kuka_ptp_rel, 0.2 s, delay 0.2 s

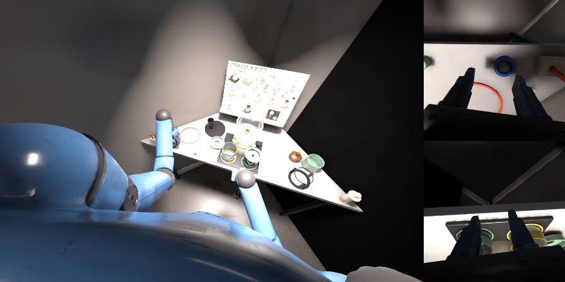R joints -35 -9 116 -10 -85 25, 407 -31 861, 40 7 -92, -17 99 0, 44. L joints 26 18 89 1 -106 -36, 497 413 873, 1 -1 -100, 18 98 -1, 62. Torso joints 712. Base. Camera 97 23 1625, 53 18 -83, 32 -95 0

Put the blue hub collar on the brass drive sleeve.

R: PTP_REL {A1 -0.05, A2 0.02, A3 -0.01, A4 -0.03, A5 -0.03, A6 0.04}
L: PTP_REL {A1 0.17, A2 0.04, A3 -0.25, A4 0.01, A5 0.21, A6 -0.17}
